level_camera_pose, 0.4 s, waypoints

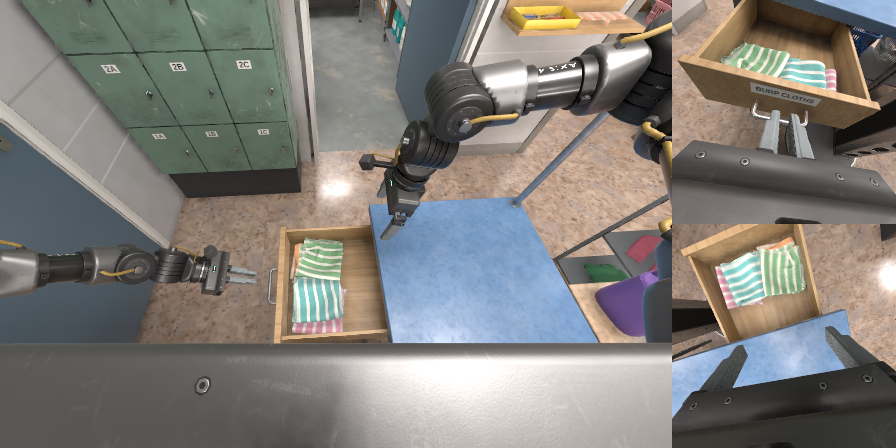R 113 494 337, -20 98 0, 2 0 100, 110. L -246 708 257, 82 58 6, 7 0 -100, 14. Base. Head 0 58. Camera 1547, 0 85 53, 100 0 0
R528624334480598500502500600110 L439677314582558506507500400014 B500500500 E500500

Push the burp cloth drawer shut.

L443683315582557506507500400014
